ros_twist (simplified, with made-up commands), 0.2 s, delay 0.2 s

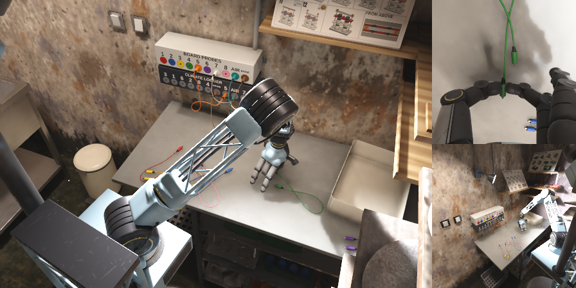R 711 -171 48, 1 0 -100, -96 27 -1, 5, tips 0 -16 157, 30 100 174, 0 12 159, -30 100 174. Base. Camera -249 -486 1239, 59 37 -72, 52 -85 -2

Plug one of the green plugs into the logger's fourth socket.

twist: {linear: {x: -0.067, y: 0.180, z: 0.112}, angular: {x: -0.09, y: -0.28, z: -0.57}}
gripper: {position: 0.000}
thumb: {thumb_x: 0.000, thumb_y: 0.000, thumb_z: 0.000}
index: {index_x: 0.000, index_y: 0.005, index_z: -0.006}
middle: {middle_x: 0.000, middle_y: 0.000, middle_z: 0.000}
ring: {ring_x: 0.000, ring_y: -0.006, ring_z: 0.004}
cmd_vel: {linear: {x: 0.000, y: 0.000}, angular: {z: 0.00}}
